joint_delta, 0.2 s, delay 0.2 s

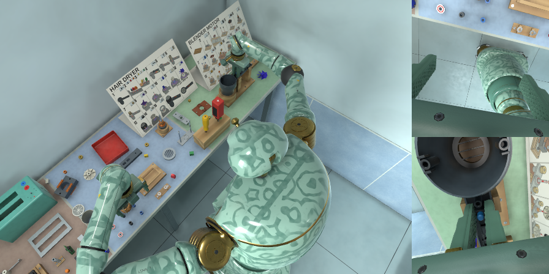R joints 81 59 -66 64 -140 114 55, 544 -513 932, 1 0 -100, 100 0 1, 13. L joints 129 64 -108 123 142 -111 94, 399 283 1052, 0 0 -100, 0 -100 0, 110. Torso joints 294. Base. Camera -28 328 2029, 35 -36 -86, -76 -65 -4

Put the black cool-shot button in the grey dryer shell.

R511502496503497511496514 L500500500500500500500500 B500500500
